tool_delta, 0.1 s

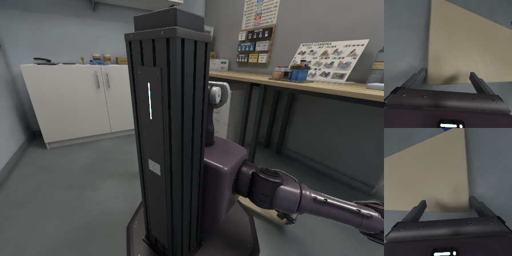R 494 791 710, 1 87 49, 75 32 -58, 110. L 134 792 1004, 48 87 10, 72 -33 -62, 110. Base. Camera 868, 1 37 93, 100 -2 0

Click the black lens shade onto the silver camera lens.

R500497500501500500499 L500503500499500500500 B495508493
